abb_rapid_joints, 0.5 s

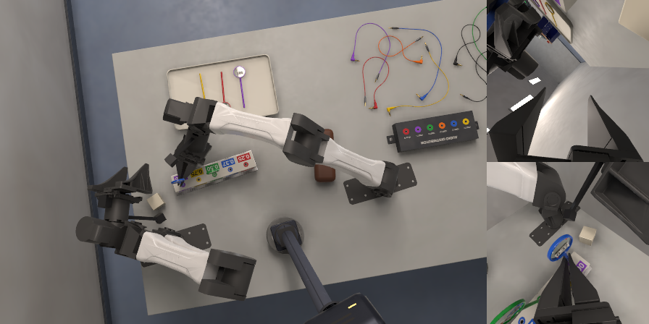R joints 57 59 45 69 40 99, 213 225 90, -60 48 -64, 63 78 -1, 4. L joints -57 -51 168 4 16 5, 273 326 115, 93 -33 -14, 19 80 -57, 75. Camera 65 97 1315, 12 -3 -99, -29 -96 0
T_ROB_R: MoveAbsJ [56.9,59.4,44.8,69.4,39.8,99.1], vmax, fine, tool0;
T_ROB_R: g_MoveTo 3.7;
T_ROB_L: MoveAbsJ [-56.9,-51.2,168.3,3.8,16.0,5.0], vmax, fine, tool0;
T_ROB_L: g_MoveTo 75.0;

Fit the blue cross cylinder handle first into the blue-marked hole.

T_ROB_R: MoveAbsJ [56.9,59.8,36.8,75.4,39.8,99.1], vmax, fine, tool0;
T_ROB_R: g_MoveTo 0.0;
